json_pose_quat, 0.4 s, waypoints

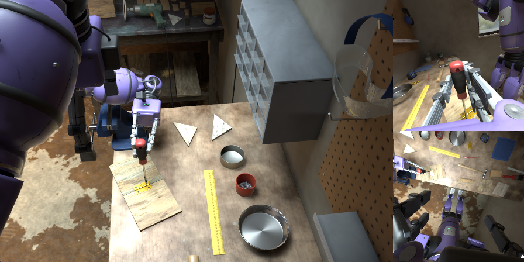R 412 4 623, 1 0 -100, 0 -100 0, 128. L 448 342 178, -15 -98 -11, -99 14 6, 30. Camera 526 -418 1042, 8 68 -73, 99 -11 0
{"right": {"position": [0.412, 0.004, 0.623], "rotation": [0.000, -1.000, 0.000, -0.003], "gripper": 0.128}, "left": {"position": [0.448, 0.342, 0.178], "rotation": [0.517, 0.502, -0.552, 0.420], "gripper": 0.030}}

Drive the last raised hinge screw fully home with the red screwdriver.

{"right": {"position": [0.413, 0.005, 0.624], "rotation": [0.000, -1.000, 0.001, 0.000]}, "left": {"position": [0.449, 0.342, 0.172], "rotation": [0.518, 0.490, -0.574, 0.404], "gripper": 0.000}}
